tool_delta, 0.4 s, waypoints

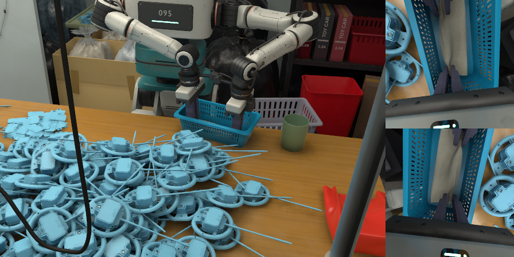R 29 730 1230, 11 99 3, -42 7 -91, 17. L 166 731 1162, 0 100 8, 43 -7 90, 9. Camera 749, 2 52 86, 100 -3 0

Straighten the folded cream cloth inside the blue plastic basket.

R499494506500500500494 L500508505500500500499
